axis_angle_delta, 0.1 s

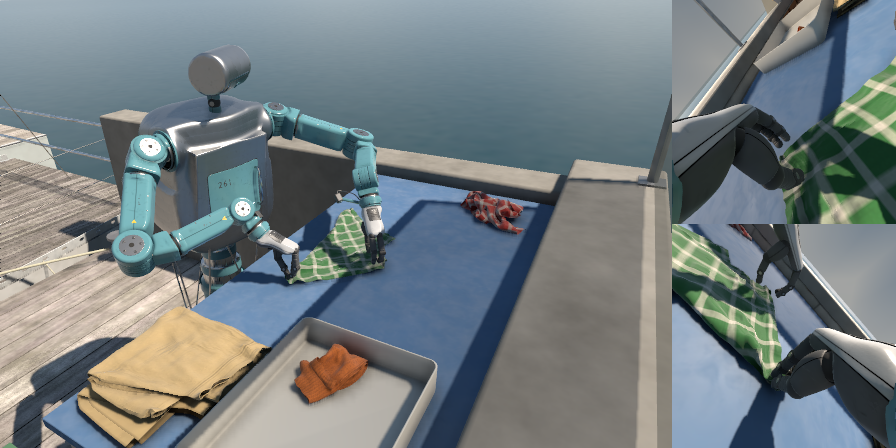R 473 -93 24, 10 3 -99, 92 38 11, 0, tips 15 40 124, 22 51 126, 3 47 124. L 611 107 42, 1 -1 -100, -82 57 -2, 46, tips 14 -16 124, 22 -77 126, 4 -77 125. Base. Camera 1313 -856 752, -58 67 -46, 76 65 -3

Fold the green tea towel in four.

right position: 0.0 0.0 0.0; thumb: 0.6 3.5 -1.9; index: -0.4 -2.7 -1.4; middle: 0.2 -0.9 -0.6
left position: -0.1 0.0 0.0; gripper: 4.6; thumb: 0.1 -0.1 0.1; index: 0.0 0.0 0.0; middle: 0.0 0.0 0.0
base: 0.0 0.0 0.0
